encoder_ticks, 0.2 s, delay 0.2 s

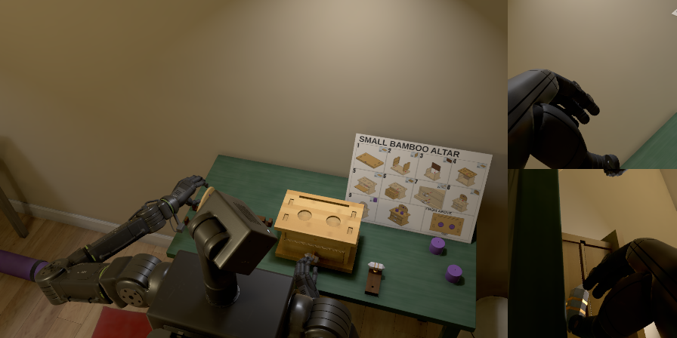R joints -14 24 -33 101 31 33 -76, 441 -99 46, 99 -10 -8, 13 79 60, 27, tips 13 19 104, 18 59 105, 3 59 105, -11 60 102, -23 61 92. L joints -10 66 -4 126 10 -18 53, 510 272 204, 66 -24 -71, -67 24 -70, 43, tips 12 -11 104, 18 -67 105, 3 -67 105, -10 -67 102, -24 -69 92. Torso joints 715. Base. Camera -415 -268 1342, 66 25 -70, 30 -95 -6
1889,2320,1677,3193,2397,2427,1186,27,13,19,104,18,59,105,3,59,105,-11,60,102,-23,61,92,1932,2794,2002,3478,2159,1848,2651,43,12,-11,104,18,-67,105,3,-67,105,-10,-67,102,-24,-69,92,715,0,0,2048

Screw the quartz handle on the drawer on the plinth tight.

1822,2273,1785,3371,2156,1948,834,28,13,19,104,18,60,105,3,59,105,-11,60,102,-23,61,92,1932,2794,2002,3478,2159,1848,2651,43,13,-11,104,18,-67,105,3,-67,105,-10,-67,102,-24,-69,92,715,0,0,2048
